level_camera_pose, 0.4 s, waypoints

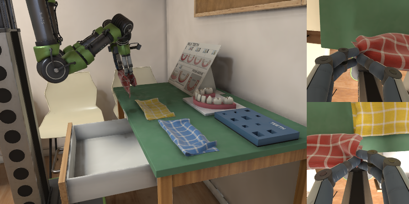R -132 208 1160, 10 99 4, 30 1 -95, 0, tips 0 -4 141, 12 6 144, -12 6 145. L -203 220 1387, 12 99 5, 30 1 -95, 0, tips 0 6 142, 12 -6 144, -12 -7 145. Base. Camera 1147, -1 30 95, 100 4 0
R467552540510599504530501405000t500500500i500500500m500500500 L449555597512599505530501405000t500500500i500500500m500500500 B500500500

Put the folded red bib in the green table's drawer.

R474551525505600502530500405000t500511494i500490495m500489495 L456555582505600502530500405000t500487493i500511495m500513494
